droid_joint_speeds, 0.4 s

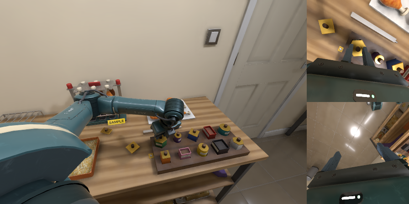R joints 143 81 -111 112 -70 116 -146, 330 -399 330, 0 0 -100, 0 100 0, 110. L joints 68 46 -78 116 -121 105 126, 429 232 84, 16 30 -94, 88 -48 -1, 28. Torso joints 338. Base. Head 34 34. Camera 102 50 524, 68 46 -57, 56 -83 0

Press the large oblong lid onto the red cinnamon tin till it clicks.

[0.00, 0.00, 0.00, 0.00, 0.00, 0.00, 0.00, 0.00, 0.21, 0.50, -0.01, 0.19, 0.31, -0.13, -0.12, 0.74, 0.001, 0.000, 0.000, 0.000, 0.00, 0.00]
